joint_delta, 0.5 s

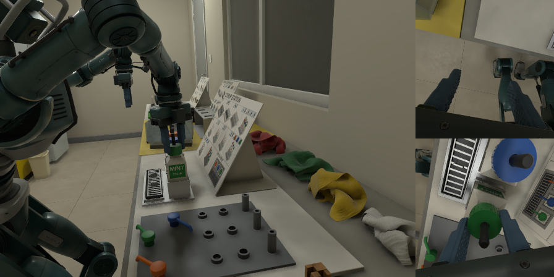R joints 124 32 -124 110 -68 68 132, 419 -134 164, 1 0 -100, 92 39 1, 41. L joints 104 70 -79 124 -73 107 -134, 344 286 252, 1 0 -100, -18 -98 0, 65. Torso joints 319. Base. Camera 241 -903 392, 33 91 -26, 93 -36 -5

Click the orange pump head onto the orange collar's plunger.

R515503511496518522496510 L500501500501500500500500
